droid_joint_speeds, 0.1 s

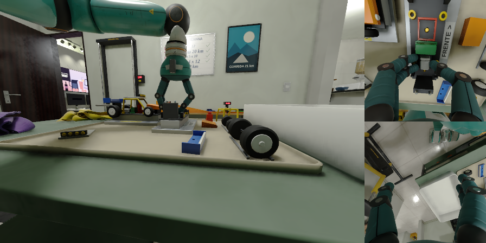R joints 37 141 39 103 -27 108 141, 291 -232 1178, 0 0 -100, 0 100 0, 126, tips 0 -75 146, 12 74 147, -12 74 147. L joints 129 89 -89 117 -76 88 -11, 465 282 915, 3 6 -100, 42 -91 -4, 22, tips 0 17 143, 12 -22 146, -12 -21 145. Torso joints 356. Base. Head 34 9. Camera 168 52 936, 82 56 -15, 56 -83 0

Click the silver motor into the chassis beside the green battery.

[0.01, -0.01, 0.00, 0.00, 0.00, 0.00, 0.00, 0.00, 0.000, 0.000, 0.000, 0.000, 0.000, 0.000, 0.000, 0.000, 0.000, 0.07, -0.01, 0.06, -0.06, 0.07, 0.11, -0.02, 0.74, 0.000, 0.042, 0.005, 0.000, -0.014, 0.000, 0.000, -0.024, 0.004, 0.000, 0.000, 0.000, 0.00, 0.00, 0.00]
